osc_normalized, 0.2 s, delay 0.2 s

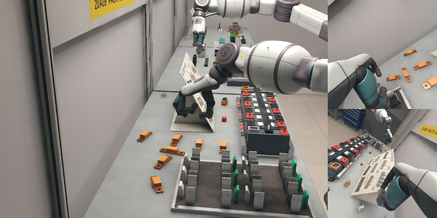R 795 -454 254, 2 -1 -100, 15 99 0, 12, tips 22 35 153, 23 79 154, 9 55 79. L 775 307 173, 4 0 -100, -100 1 -4, 22, tips 25 -28 133, 25 -88 135, 8 -55 93. Base. Camera 709 1515 660, 13 -93 -35, -99 -14 0

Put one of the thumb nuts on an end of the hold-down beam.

[-0.352, 0.126, -0.064, -0.012, 0.005, 0.505, 1.00, 0.000, 0.000, 0.000, 0.000, 0.000, 0.000, 0.000, 0.000, 0.000, 0.000, 0.000, 0.000, 0.000, 0.000, 0.000, 0.62, 0.000, 0.000, 0.000, 0.000, 0.000, 0.000, 0.000, 0.000, 0.000, 0.000, 0.000, 0.000]
